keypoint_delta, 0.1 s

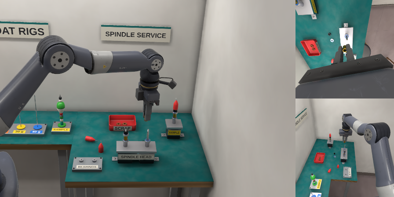R 37 724 1203, -1 100 0, 31 0 -95, 12. Base. Camera 921, 3 48 88, 100 -6 0

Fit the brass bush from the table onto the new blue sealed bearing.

R511506492504500488496500511 B500500500
